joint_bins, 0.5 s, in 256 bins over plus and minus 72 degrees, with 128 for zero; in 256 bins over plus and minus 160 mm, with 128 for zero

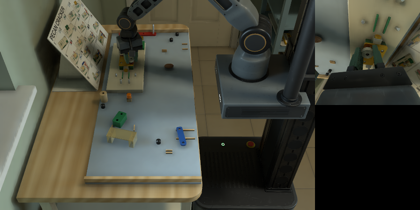R joints 12 39 96 0 45 -124, 538 -97 83, 0 0 -100, 93 37 0, 27. Torso joints 518. Base. Camera 375 1151 1025, 3 -71 -70, -100 -2 -2

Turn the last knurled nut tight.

128 128 128 129 128 228 1 128 128 128 128
